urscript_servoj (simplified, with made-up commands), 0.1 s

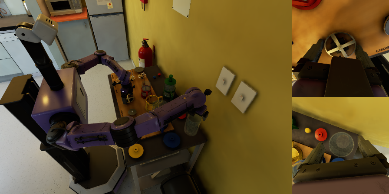R joints 112 29 60 52 102 74 -34, 725 -238 159, 36 22 -91, 50 -86 0, 94. L joints 78 52 95 124 -64 -110 70, 402 146 16, 0 0 -100, -61 -79 0, 94. Torso joints 666. Base. Camera 321 -675 818, 19 69 -70, 96 -29 -3
right: servoj([1.9471, 0.4999, 1.0495, 0.9162, 1.7753, 1.2898, -0.5959])
right: rq_move(0)
left: servoj([1.3537, 0.8998, 1.6614, 2.1605, -1.1087, -1.9219, 1.2175])
left: rq_move(0)
set_torso([0.666])
set_base([0.000, 0.000, 0.0000])

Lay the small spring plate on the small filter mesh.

right: servoj([1.9484, 0.5018, 1.0488, 0.9201, 1.7743, 1.2885, -0.5940])
left: servoj([1.4100, 0.9212, 1.6714, 2.1776, -1.0308, -1.9563, 1.2310])
set_base([0.000, 0.000, -0.0001])
